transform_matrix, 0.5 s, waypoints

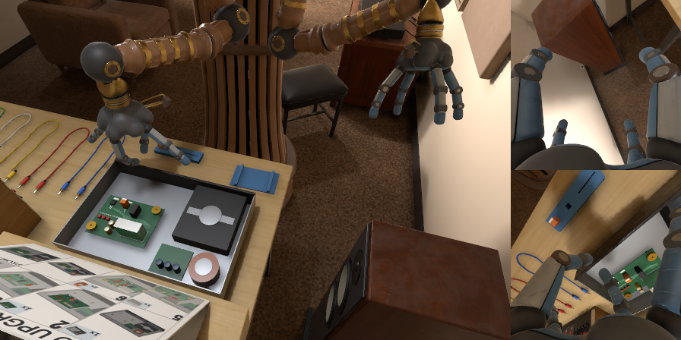R 559 -258 111, 3 -1 -100, 96 -26 3, 25, tips 0 -22 179, 146 0 158, 0 22 179, -146 0 158. L 502 489 228, 58 -1 -82, -1 -100 0, 195, tips 0 110 179, 110 0 179, 0 -110 179, -110 0 179. Base. Camera 1125 76 753, -63 -1 -78, -2 100 0
right matrix: 0.263 0.964 0.030 0.559 0.965 -0.262 -0.013 -0.258 -0.004 0.033 -0.999 0.111; gripper: 0.025; thumb: 0.000 -0.022 0.179; index: 0.146 0.000 0.158; middle: 0.000 0.022 0.179; ring: -0.146 0.000 0.158
left matrix: 0.818 -0.005 0.575 0.502 -0.002 -1.000 -0.006 0.489 0.575 0.004 -0.818 0.228; gripper: 0.195; thumb: 0.000 0.110 0.179; index: 0.110 0.000 0.179; middle: 0.000 -0.110 0.179; ring: -0.110 0.000 0.179
base: 0.000 0.000 0.000

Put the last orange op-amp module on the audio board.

right matrix: 0.271 0.963 0.008 0.456 0.963 -0.271 0.000 -0.239 0.002 0.008 -1.000 0.093
left matrix: 0.818 -0.005 0.576 0.502 -0.002 -1.000 -0.005 0.490 0.576 0.003 -0.818 0.228
